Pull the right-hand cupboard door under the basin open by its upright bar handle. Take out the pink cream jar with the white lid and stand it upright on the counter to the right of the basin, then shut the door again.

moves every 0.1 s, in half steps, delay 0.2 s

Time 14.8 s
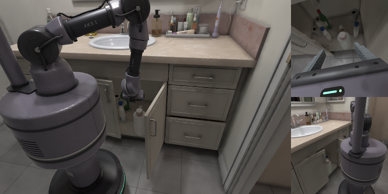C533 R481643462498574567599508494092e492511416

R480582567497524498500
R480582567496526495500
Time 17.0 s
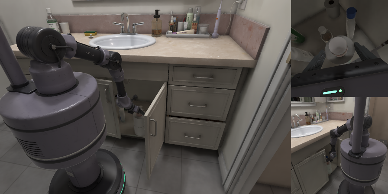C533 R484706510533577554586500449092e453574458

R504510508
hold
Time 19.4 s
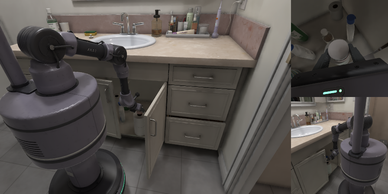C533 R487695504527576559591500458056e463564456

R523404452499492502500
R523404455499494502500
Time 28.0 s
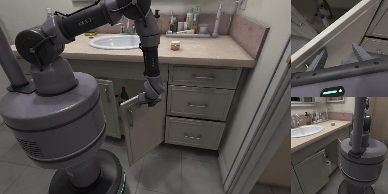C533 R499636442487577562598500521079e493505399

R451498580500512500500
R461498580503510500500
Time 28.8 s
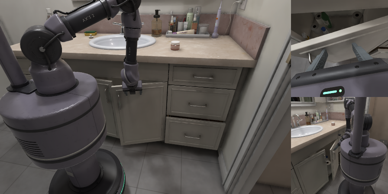C533 R479637474497578563600500505079e483504432

R498500533
R499498529503502500500
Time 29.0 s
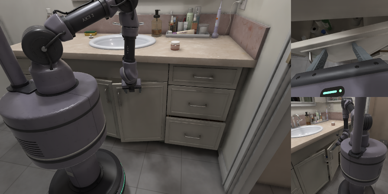C533 R479636480498578563600500503079e480504436

R499498524
R500500520500502500500
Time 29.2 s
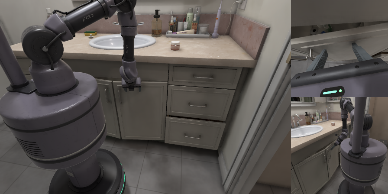C533 R478637483499577563600500502079e478504439

R501500516
R501500513
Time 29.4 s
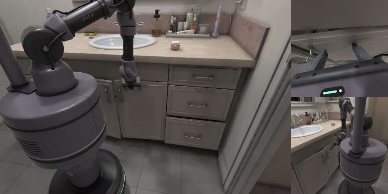C533 R478636486499577564600500501079e477504441

R500500510
R500500507500502500500
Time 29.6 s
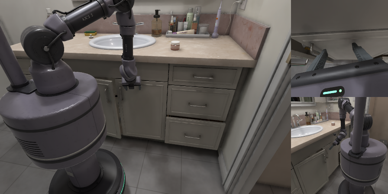C533 R478636488499577564600500501079e476504442

hold
hold
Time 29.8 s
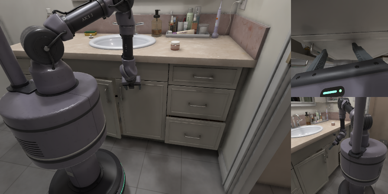C533 R478637489499577564600500501079e475504443

R502500501
hold
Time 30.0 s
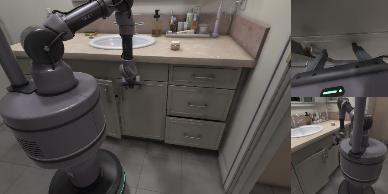C533 R478636490500577564600500500079e475504443

R498498496
R495492476
R492486454
R488480439
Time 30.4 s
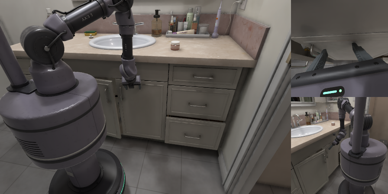C533 R478636489500577564600500500079e475504443

R486478435
R487480443
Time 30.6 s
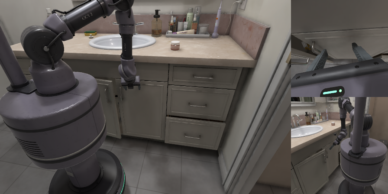C533 R477635484500577564600500500079e476502440

R490486456
R495492476
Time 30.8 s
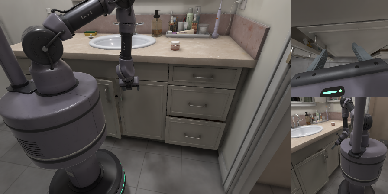C533 R476632477500577564600500500079e478500436

hold
hold
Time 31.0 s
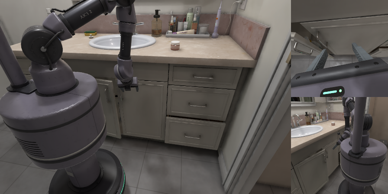C533 R475630472500577564600500500079e480498432

hold
hold
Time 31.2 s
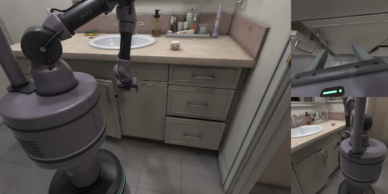C533 R474630471500577564600500500079e480498431

hold
hold
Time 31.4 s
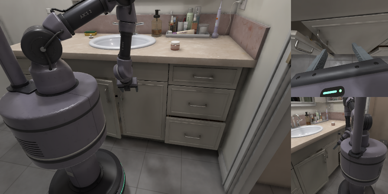C533 R474630471500577564600500500079e480498431

hold
hold
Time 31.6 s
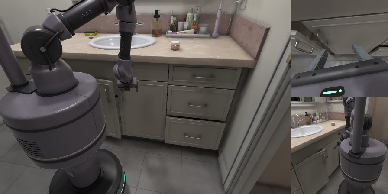C533 R474630471500577564600500500079e480498431

hold
hold
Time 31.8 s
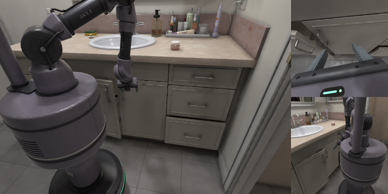C533 R474630471500577564600500500079e480498431

done
